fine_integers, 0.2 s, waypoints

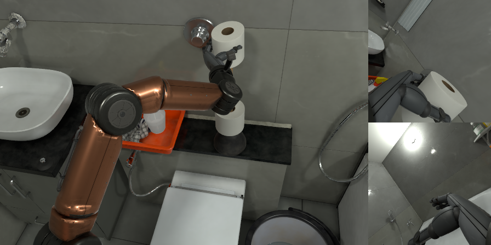R 543 -108 481, 23 97 5, 96 -23 15, 81, tips 13 -10 103, 18 89 104, 3 90 105, -11 90 102. L 276 801 512, 35 94 2, 93 -35 6, 81, tips 13 8 104, 17 -86 105, 3 -86 106, -11 -86 104. Camera 411 -1 1089, -24 62 -74, 97 23 -11
54336,-10790,48098,-12772,-11811,-15119,8060,1252,-1033,10330,1775,8897,10428,330,8961,10529,-1055,8988,10218,27593,80084,51206,-14335,-10609,-15242,8060,1254,772,10399,1684,-8574,10530,284,-8641,10561,-1120,-8649,10363

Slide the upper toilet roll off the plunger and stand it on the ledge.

54341,-10792,48096,-12771,-11817,-15116,8060,1251,-1032,10330,1776,8897,10428,329,8961,10529,-1056,8988,10219,27604,80129,51359,-14326,-10594,-15238,6638,1371,-3798,10309,1634,-6368,10835,357,-7142,10563,-1065,-7768,10533
